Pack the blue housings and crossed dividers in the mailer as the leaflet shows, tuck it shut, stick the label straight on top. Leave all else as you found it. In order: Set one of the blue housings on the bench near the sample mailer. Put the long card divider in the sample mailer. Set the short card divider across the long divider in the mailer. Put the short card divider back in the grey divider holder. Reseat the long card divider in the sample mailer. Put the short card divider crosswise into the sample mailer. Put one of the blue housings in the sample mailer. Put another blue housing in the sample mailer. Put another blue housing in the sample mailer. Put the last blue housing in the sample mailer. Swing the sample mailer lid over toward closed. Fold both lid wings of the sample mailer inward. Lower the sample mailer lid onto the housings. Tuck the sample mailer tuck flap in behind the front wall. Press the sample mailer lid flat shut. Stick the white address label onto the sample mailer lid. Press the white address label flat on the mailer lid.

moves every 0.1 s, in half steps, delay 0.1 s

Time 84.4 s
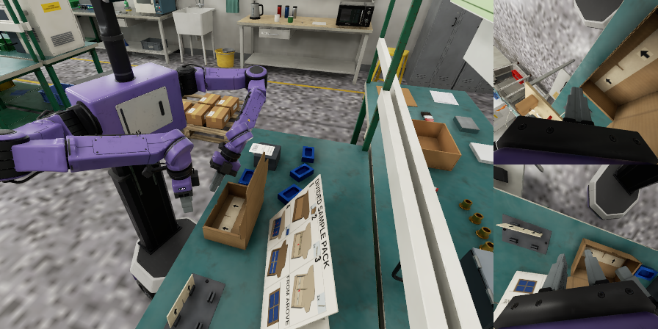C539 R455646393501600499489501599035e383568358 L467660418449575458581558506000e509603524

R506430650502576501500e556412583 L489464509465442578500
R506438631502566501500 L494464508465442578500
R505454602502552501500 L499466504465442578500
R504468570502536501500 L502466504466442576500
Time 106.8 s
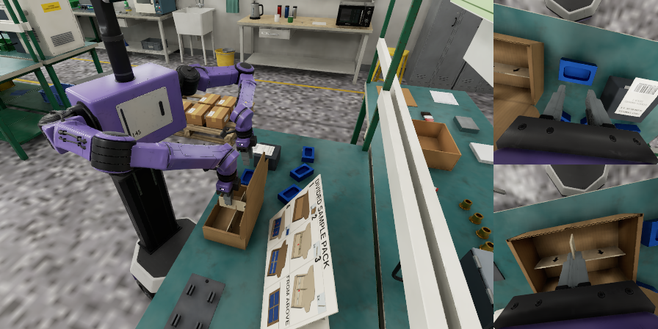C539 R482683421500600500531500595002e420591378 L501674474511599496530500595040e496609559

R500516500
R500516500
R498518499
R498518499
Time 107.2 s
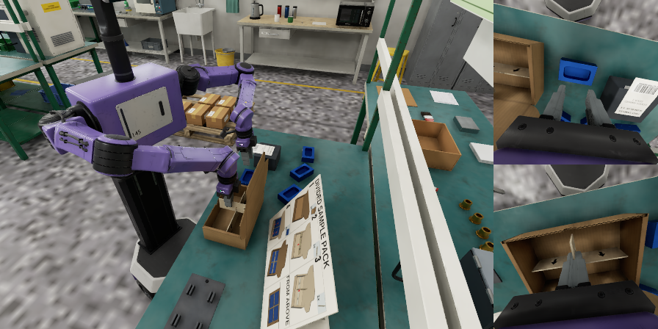C539 R482685421500600500531500595002e421593378 L501674474511599496530500595040e496609559

R498516499
R500514500
R500510500
hold
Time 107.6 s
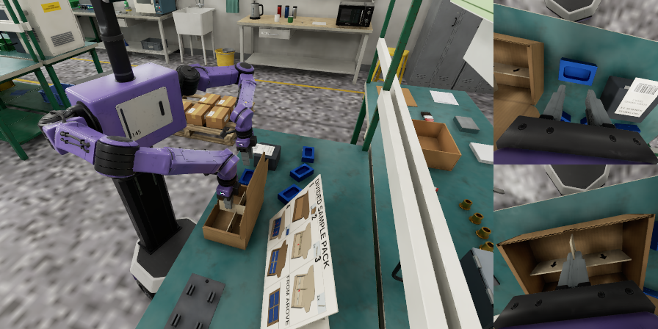C539 R482688421500600500531500595002e421594378 L501674474511599496530500595040e496609559

hold
hold
hold
R500506500
R500512500
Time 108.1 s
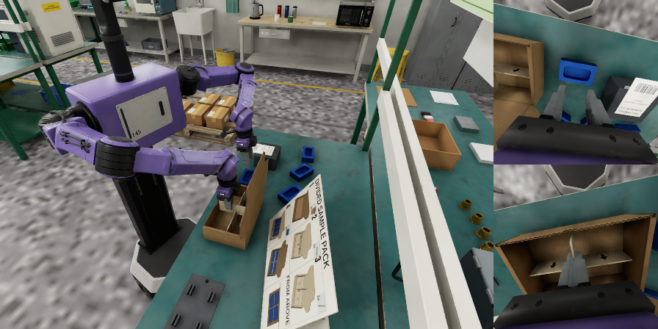C539 R482688421500600500531500595002e421594378 L501674474511599496530500595040e496609559

R500518500
R500520500
R500524500
R500528500e503524502
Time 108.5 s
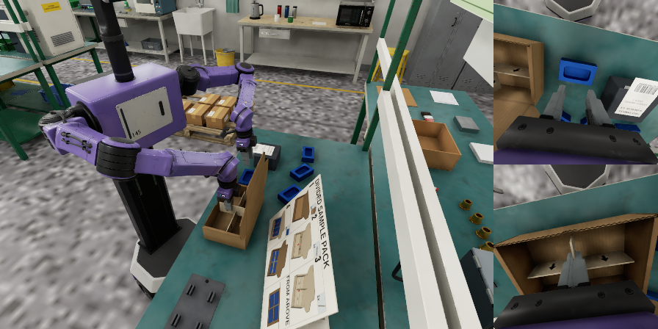C539 R482691421500600500531500595002e422596379 L501674474511599496530500595040e496609559

R500530500
R500530500 L500502500
L500518500
R500512500500500500520 L499538502501502498500
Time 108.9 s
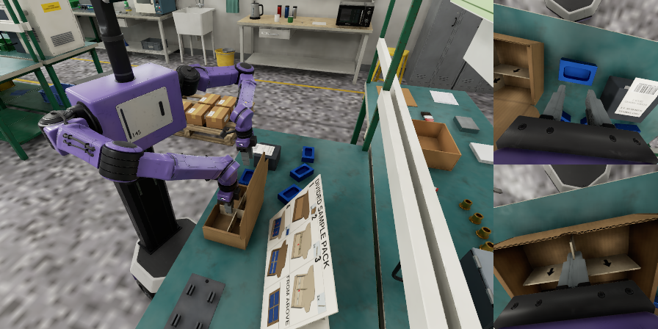C539 R482695421500600500531500595002e422599379 L501674474511599496530500595040e496609559

L497560501
L497574501
L497582501
R500496500 L497582501
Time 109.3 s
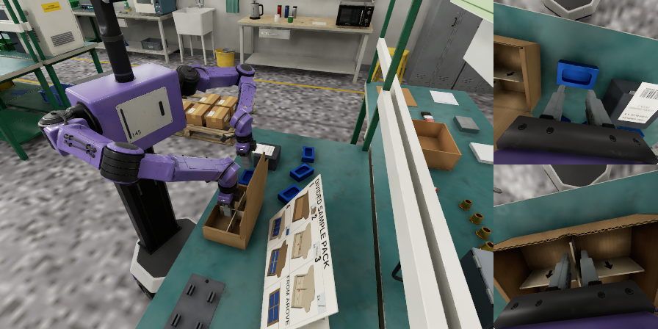C539 R482696421500600500531500595022e422600380 L501683474512599497531499595040e496612558

R500478500 L497576501
R498454499 L499568502
R498426499 L499554502
R496406495504504501500e478450476 L499542502
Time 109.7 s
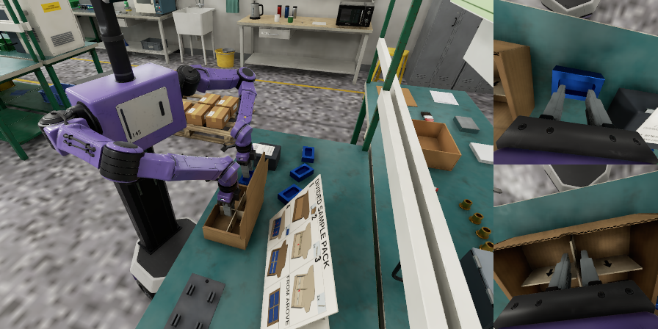C539 R482693421500600500531500595022e421596379 L501694474512599497531499595040e497616556

R489400476517518507500 L500526500
R481404456533536512500 L500514500498500499529
R473416432547552519500
R470426418559564523500 L499502497500500500500
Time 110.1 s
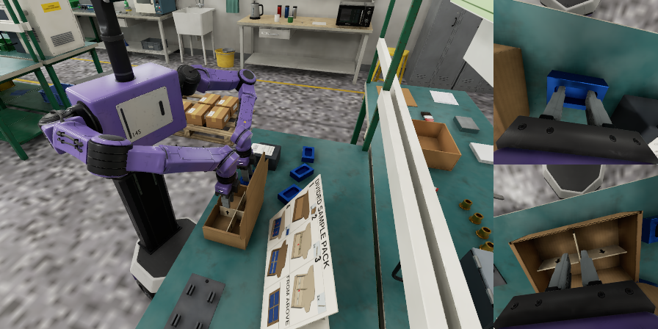C539 R481678417498600509540493591022e414590371 L501698474512599496531500595058e497616555

R469432410564570526500e405520415
R470436408569572526500e405532423 L501498498
R471436406569572526500e404538431 L500480500
R472436405569574526500 L501458498
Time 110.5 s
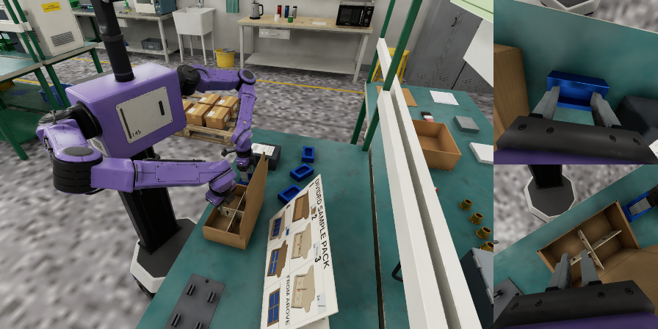C539 R476668404495591541570474566022e401593359 L501698474512599496531500595059e497616555

R475434404569574526500 L500432493
R474432401570574525500 L500414486e502482504
R475432400570574525500 L502400465e513488484
R478432396570574525500 L504390440e525496459
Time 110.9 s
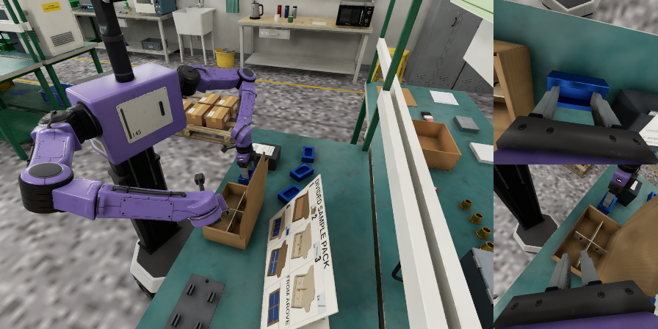C539 R473658390506571570592469524022e387597352 L501689473512599496531500595059e497614556

R479432395569574526500 L505384412
R481432391569574526500 L501382393
R482436397566570524500 L488390377
R483442402561564521500 L475408368e547492361
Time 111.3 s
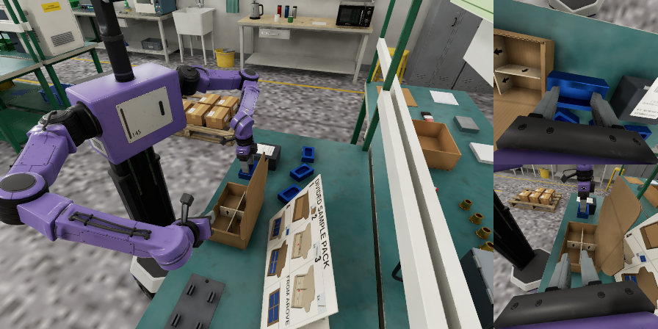C539 R470648375528545585596481478022e375600348 L502673461512599497531500595059e504613544

R486454423547550517500 L471454363e535506353
R490468443536536512500 L473504367e519526359
L487548386
L499572411
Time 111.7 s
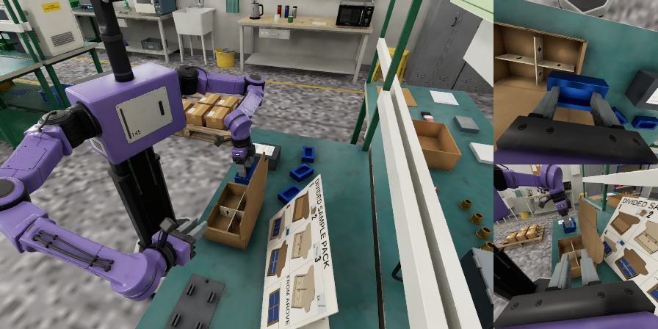C539 R468641364547528584588498452022e367602347 L498666441512599497531499595059e508615522

L507568440
R500498500 L507552464
L503530481
hold
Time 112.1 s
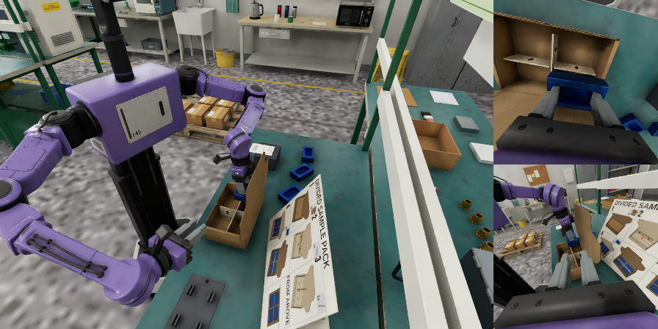C539 R468640362549526583586500449022e367602347 L499676431512599497531499595059e507620515

hold
hold
hold
hold
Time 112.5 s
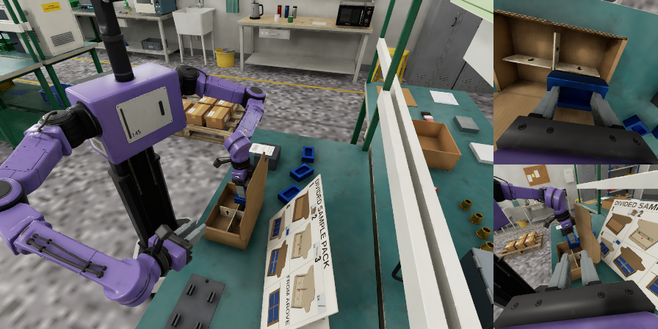C539 R468640362549526583586500449022e367602347 L499677430512599496531500595059e507620515

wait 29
L514508497
L523520494e496516499
L526540493e492526497
L521558494e489532498
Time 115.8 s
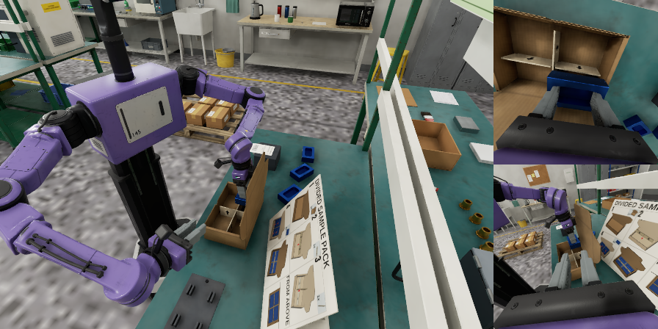C539 R468640362549526583586500449022e367602347 L501679430512599496531500595059e506622514

L511572498e488534499
L506576499e487534498
L502570501e488532499
L499560502
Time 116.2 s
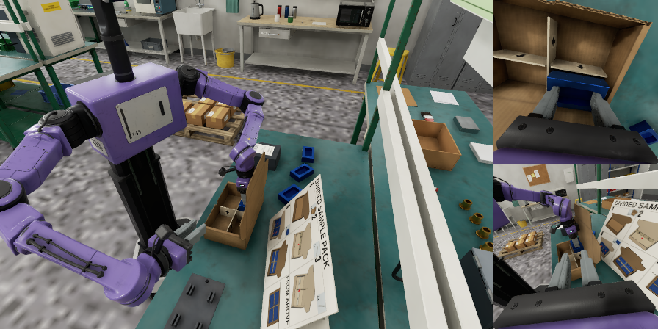C539 R468640362549526583586500449022e367602347 L503689429512599497531500595059e504627514

L499546502
L499534502
hold
L499510502498500499490
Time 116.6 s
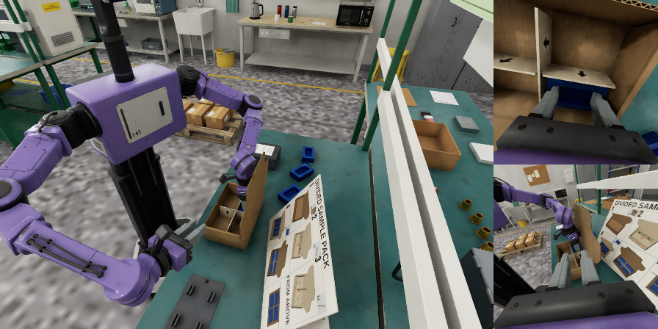C539 R468640362549526583586500449022e367602347 L503697429512599496531500595059e503630514

L500502500498500499490
L500502500500500500493
hold
L500498500500500500500
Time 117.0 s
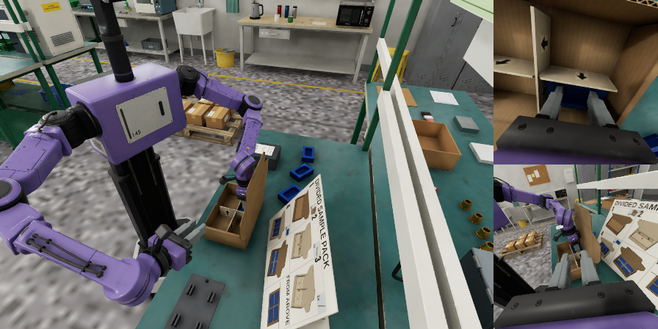C539 R468640362549526583586500449022e367602347 L503698429512599496531500595042e503630514

L497478501
L496454502e507484504
L494422506e512470508
L494400513500500500497e514462514
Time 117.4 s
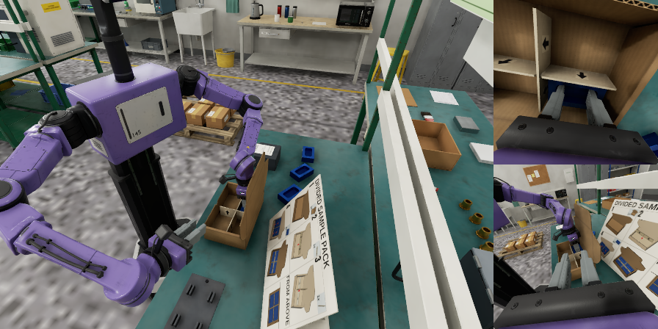C539 R468640362549526583586500449022e367602347 L502694429512599496531500595042e504628514

L496394538
L502400573502498501500
L510422612e506452610
L520442643502496501500e493454641
